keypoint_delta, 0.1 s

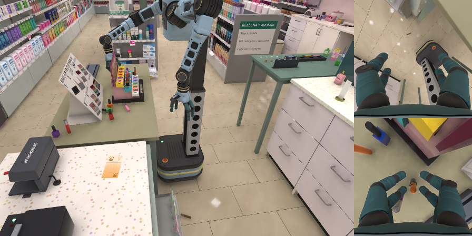R -448 635 1485, 21 97 -15, -57 0 -82, 27, tips 18 -21 131, 19 21 131, -19 22 131, -19 -21 131. L 44 624 926, 0 100 0, -76 0 65, 100, tips 18 58 131, 19 -58 131, -19 -57 131, -19 58 131. Base. Camera 1610, 2 58 81, 100 -3 0

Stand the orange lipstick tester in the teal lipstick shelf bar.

R500516500498501496503501503i500500500m500500500r500500500 L500500500496500503503500497t500500500i500500500m500500500r500500500 B500500500
